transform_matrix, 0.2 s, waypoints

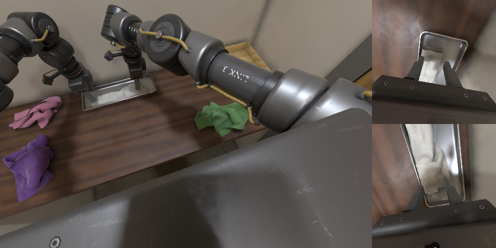R 652 17 62, 0 15 -99, 100 -1 0, 49. L 655 212 61, 0 0 -100, 100 -1 0, 47. Base. Camera 111 -21 621, 43 -16 -89, -34 -94 0
right matrix: 0.011 1.000 -0.002 0.652 0.988 -0.010 0.155 0.017 0.155 -0.003 -0.988 0.062; gripper: 0.049
left matrix: 0.015 1.000 0.001 0.655 1.000 -0.015 -0.001 0.212 -0.001 0.001 -1.000 0.061; gripper: 0.047
base: 0.000 0.000 0.000

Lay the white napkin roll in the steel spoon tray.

right matrix: 0.010 1.000 -0.002 0.652 0.988 -0.009 0.155 0.017 0.155 -0.004 -0.988 0.056
left matrix: 0.015 1.000 0.001 0.654 1.000 -0.015 -0.001 0.212 -0.001 0.001 -1.000 0.056
